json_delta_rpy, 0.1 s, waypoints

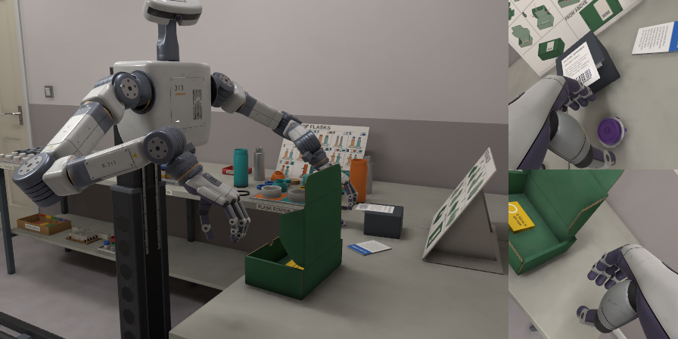R 528 -353 963, 5 2 -100, 90 43 5, 40, tips 15 19 124, 21 75 125, 4 74 125, -13 75 122, -27 76 110. L 521 274 876, 0 0 -100, -97 -26 0, 78, tips 15 0 124, 21 -93 126, 4 -93 126, -12 -94 122, -27 -94 107. Base. Camera 1060 -1052 1280, -53 82 -20, 84 55 0

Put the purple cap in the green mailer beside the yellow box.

{"right": {"position": {"x": 0.9, "y": -1.0, "z": -0.3}, "rotation": {"roll": 0.0, "pitch": -0.1, "yaw": -0.7}, "grip": 0.43, "thumb": {"thumb_x": 0.0, "thumb_y": -0.1, "thumb_z": 0.0}, "index": {"index_x": 0.0, "index_y": -0.2, "index_z": 0.0}, "middle": {"middle_x": 0.2, "middle_y": 0.0, "middle_z": 0.2}, "little": {"little_x": -0.1, "little_y": 0.1, "little_z": 0.0}}, "left": {"position": {"x": 0.1, "y": 6.2, "z": -25.7}, "rotation": {"roll": 0.3, "pitch": 0.0, "yaw": 0.3}, "grip": 0.82, "thumb": {"thumb_x": 0.3, "thumb_y": 0.3, "thumb_z": 0.0}, "index": {"index_x": 0.0, "index_y": -0.6, "index_z": -0.1}, "middle": {"middle_x": 0.1, "middle_y": 0.1, "middle_z": -0.1}, "ring": {"ring_x": 0.0, "ring_y": -0.2, "ring_z": 0.0}, "little": {"little_x": -0.2, "little_y": -1.0, "little_z": -0.4}}}
